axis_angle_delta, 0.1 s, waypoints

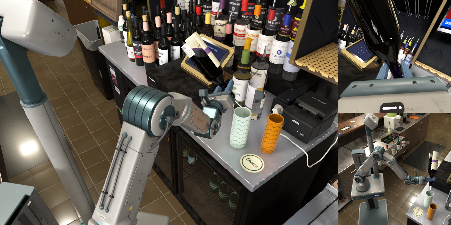R 324 650 265, 28 94 17, 81 -33 49, 33. Camera 294 -211 839, -18 75 -64, 98 19 -5

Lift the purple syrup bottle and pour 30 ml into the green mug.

position: -0.1 -0.1 0.4; rotation: 0.45 0.89 0.02 1.2; gripper: 2.7
